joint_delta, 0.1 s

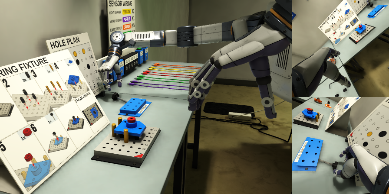R joints 72 52 -70 49 116 -77 -53, 624 -408 67, -19 18 -97, 67 74 0, 33, tips 15 14 124, 15 79 125, 6 44 75, -10 40 66, -22 39 60. L joints 45 101 -26 128 107 -63 4, 397 338 252, 0 0 -100, -87 50 0, 96, tips 15 12 123, 21 -106 124, 4 -106 125, -13 -107 122, -28 -104 102. Torso joints 680. Base. Camera 574 743 415, -7 -94 -33, -100 8 -1

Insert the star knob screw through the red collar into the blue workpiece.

R496495501492500498490499t500500500i500500500m500500500r500500500l500501500 L500500501500500499500500
